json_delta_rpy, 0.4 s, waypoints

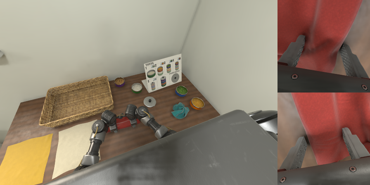R 399 -64 16, 0 0 -100, 100 2 0, 66. L 405 83 16, -1 0 -100, -100 -1 1, 66. Base. Camera 120 -24 816, 56 -19 -81, -32 -95 0

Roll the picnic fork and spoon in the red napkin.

{"right": {"position": {"x": 0.6, "y": -0.2, "z": -1.9}}, "left": {"position": {"x": 0.0, "y": 0.0, "z": -0.4}, "rotation": {"roll": 0.0, "pitch": -0.3, "yaw": 0.0}}}
